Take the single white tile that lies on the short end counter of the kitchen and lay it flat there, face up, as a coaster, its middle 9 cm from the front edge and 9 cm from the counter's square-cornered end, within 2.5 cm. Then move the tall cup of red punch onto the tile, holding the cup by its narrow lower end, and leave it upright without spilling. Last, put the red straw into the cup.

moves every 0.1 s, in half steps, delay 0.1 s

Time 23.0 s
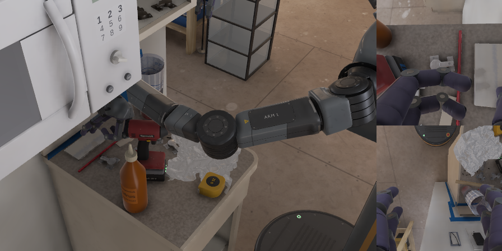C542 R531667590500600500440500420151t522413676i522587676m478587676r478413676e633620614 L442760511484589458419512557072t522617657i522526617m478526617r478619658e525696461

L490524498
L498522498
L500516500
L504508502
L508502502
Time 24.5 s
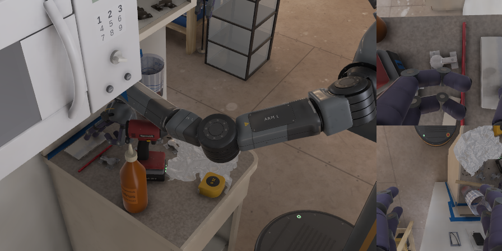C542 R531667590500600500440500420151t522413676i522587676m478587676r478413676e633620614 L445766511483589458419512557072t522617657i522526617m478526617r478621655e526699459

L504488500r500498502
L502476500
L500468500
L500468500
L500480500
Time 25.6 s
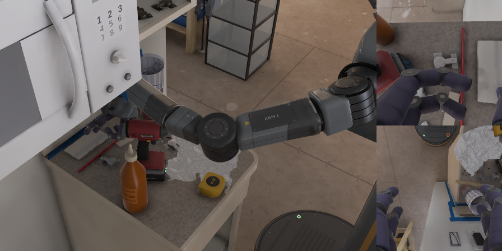C542 R531667590500600500440500420151t522413676i522587676m478587676r478413676e633620614 L446759511484589458419512557072t522617657i522526617m478526617r478619658e525697458

L472508496
L470516496
L480522496
L490524498
L498522498
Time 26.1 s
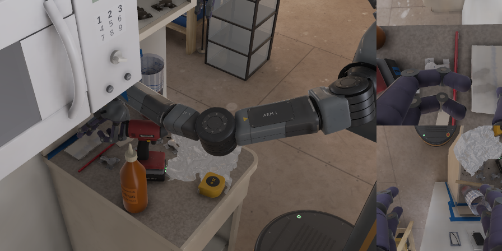C542 R531667590500600500440500420151t522413676i522587676m478587676r478413676e633620614 L439763510484589458419512557072t522617657i522526617m478526617r478619658e525696463

L500516500
L504508502
L506502502r500500501
L510500502r500499502
L512500502r500497503
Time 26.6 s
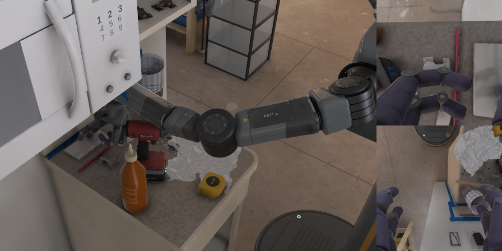C542 R531667590500600500440500420151t522413676i522587676m478587676r478413676e633620614 L440766510483589458418511557072t522617657i522526617m478526617r478620657e525698463

L514500502r500496504
L516500500r500495503
L516500502r500499500
L514500502r500505495
L512502502r500502497
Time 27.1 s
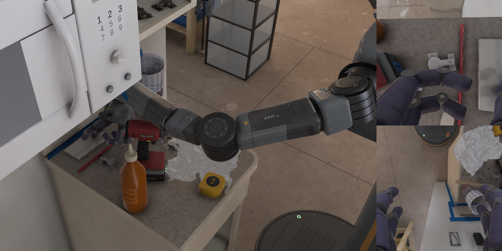C542 R531667590500600500440500420151t522413676i522587676m478587676r478413676e633620614 L444766511483589458419511557072t522617657i522526617m478526617r478618659e526698460

L510500502
L508498502r500499500
L506498500r500499502
L504488500r500499502
L502476500
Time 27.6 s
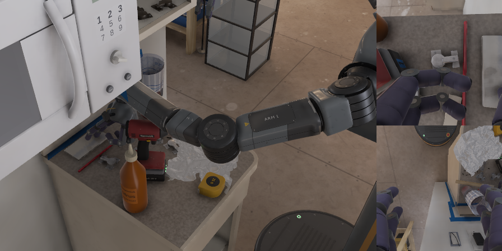C542 R531667590500600500440500420151t522413676i522587676m478587676r478413676e633620614 L446766511484589458419512557072t522617657i522526617m478526617r478620657e526699459

L500468500
L500468500
L500480500
hold
hold
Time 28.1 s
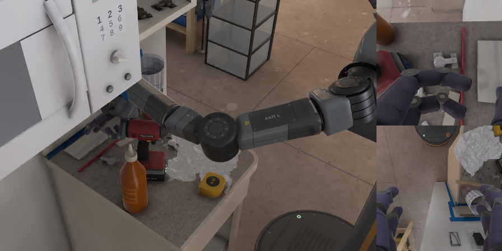C542 R531667590500600500440500420151t522413676i522587676m478587676r478413676e633620614 L446759511484589458419512557072t522617657i522526617m478526617r478619658e525696458

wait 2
L490498498
L480500496
L472508496
L472516496
L480522498
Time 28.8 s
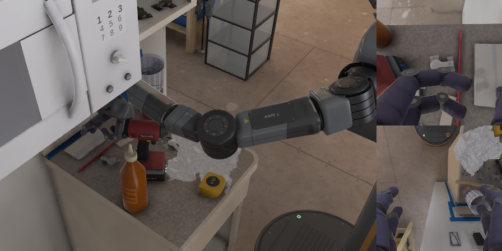C542 R531667590500600500440500420151t522413676i522587676m478587676r478413676e633620614 L442760511484589458419512557072t522617657i522526617m478526617r478619658e525696460

L490524500
L498522498
L500516500
L504508500
L508502502
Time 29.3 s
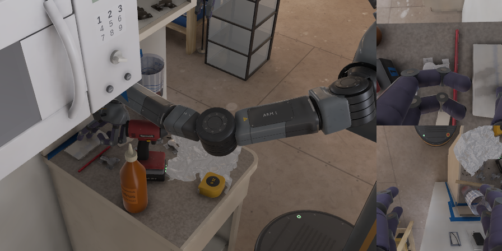C542 R531667590500600500440500420151t522413676i522587676m478587676r478413676e633620614 L439766510484589458419512557072t522617657i522526617m478526617r478619658e525697463

L510502502
L512500502r500498501
L514500502r500499500
L514500502r500498501
L514500502e504512496
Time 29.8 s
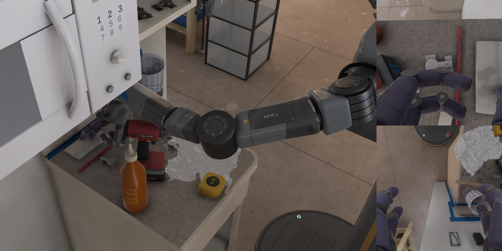C542 R531667590500600500440500420151t522413676i522587676m478587676r478413676e633620614 L442766511483589458418511557072t522617657i522526617m478526617r478619658e525698461

L514500502e504510494
L514500502r500498502
L512500500
L508500502r500497504
L506498500r500496504
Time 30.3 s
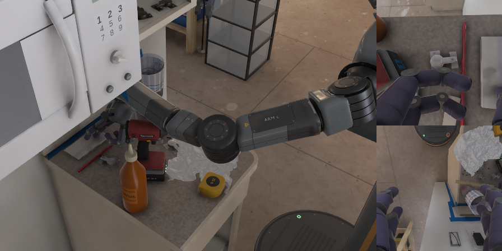C542 R531667590500600500440500420151t522413676i522587676m478587676r478413676e633620614 L445766511483589458419511557072t522617657i522526617m478526617r478618658e526699459

L504490500r500496503
L502478500r500503497
L500470500r500506495
L500468500r500506495
L500478500r500506495
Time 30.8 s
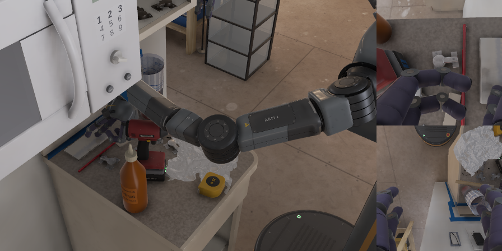C542 R531667590500600500440500420151t522413676i522587676m478587676r478413676e633620614 L446762511483589458419512557072t522617657i522526617m478526617r478615662e526698458

Lr500506495
hold
Lr500505495
L498500500
L490500498r500503497
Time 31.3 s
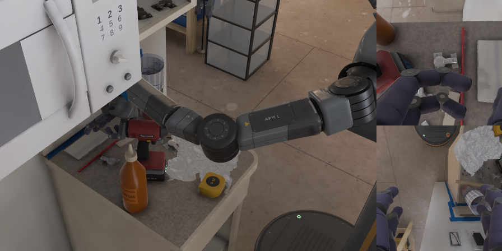C542 R531667590500600500440500420151t522413676i522587676m478587676r478413676e633620614 L446759511484589458419512557072t522617657i522526617m478526617r478622656e526697458

L480500496r500505495
L472506496
L470514496
L478522498
L490526498
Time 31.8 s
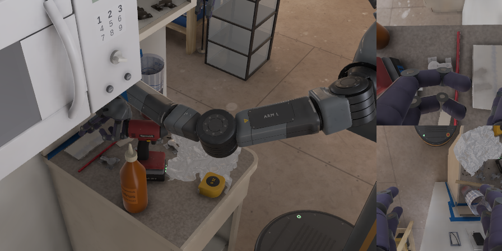C542 R531667590500600500440500420151t522413676i522587676m478587676r478413676e633620614 L441761511484589458419512557072t522617657i522526617m478526617r478622656e525697462

L498522498
L500516500
L504508500
L508502502
L510500502r500506495
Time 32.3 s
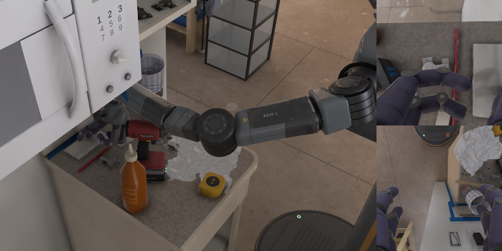C542 R531667590500600500440500420151t522413676i522587676m478587676r478413676e633620614 L439766510484589458419512557072t522617657i522526617m478526617r478622656e525698463

L512500502
L514500502r500502498
L514500502r500495504
L514500502r500493506
L514498500
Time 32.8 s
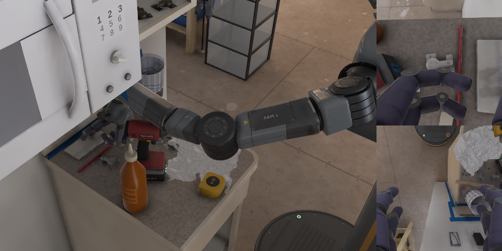C542 R531667590500600500440500420151t522413676i522587676m478587676r478413676e633620614 L443766511483589458419512557072t522617657i522526617m478526617r478625653e526699461

L512498502r500496503
L510500502r500495504
L510500502r500496503
L508498500
L504490500r500497502
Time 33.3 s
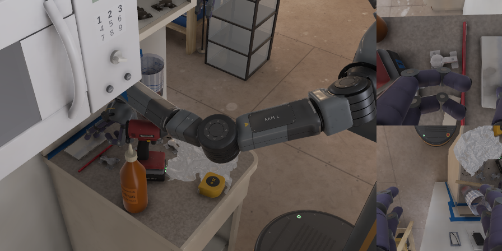C542 R531667590500600500440500420151t522413676i522587676m478587676r478413676e633620614 L446766511483589458419511557072t522617657i522526617m478526617r478618658e526699459

L500478500
L500468500r500501500
L500468500r500502499
L500480500
Lr500501499
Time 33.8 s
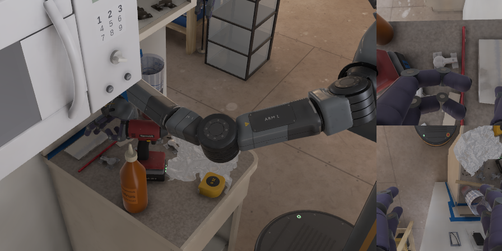C542 R531667590500600500440500420151t522413676i522587676m478587676r478413676e633620614 L446760511483589458419512557072t522617657i522526617m478526617r478618659e526697458

hold
L500500500
hold
L492498498
L480500498
L472508496
